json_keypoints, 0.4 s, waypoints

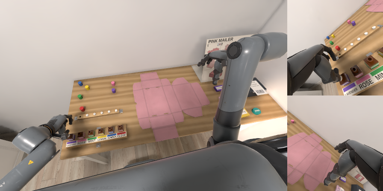R 434 -382 322, 0 0 -100, 100 0 0, 96, tips 17 -13 122, 29 106 123, 6 107 125, -18 107 121. L 407 325 92, 1 2 -100, -100 3 -1, 14, tips 17 -25 109, 26 -66 109, 6 -45 68, -13 -41 61. Base. Camera 117 -15 713, 54 -12 -83, -21 -98 0
{"right": {"points": [434.3, -381.7, 441.6, 376.4, -381.7, 321.5, 492.4, -381.8, 321.6], "thumb": [16.9, -12.7, 121.9], "index": [29.1, 106.0, 123.5], "middle": [5.6, 107.0, 124.6], "ring": [-18.0, 106.8, 121.1]}, "left": {"points": [406.2, 323.0, 211.7, 390.1, 325.4, 91.6, 424.3, 324.3, 91.8], "thumb": [17.0, -24.7, 108.5], "index": [25.7, -66.1, 109.3], "middle": [5.6, -44.7, 68.2], "ring": [-13.3, -40.7, 61.2]}, "base": [0.0, 0.0, 0.000]}

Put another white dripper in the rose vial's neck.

{"right": {"points": [436.6, -381.9, 440.5, 378.6, -381.9, 320.5, 494.6, -381.9, 320.4]}, "left": {"points": [490.4, 285.4, 186.7, 474.2, 286.7, 66.6, 507.6, 285.6, 66.8], "thumb": [17.9, -25.6, 108.0], "index": [25.9, -67.8, 109.3], "middle": [5.6, -43.5, 74.5], "ring": [-13.3, -39.7, 66.2]}, "base": [-0.1, 0.0, 0.001]}
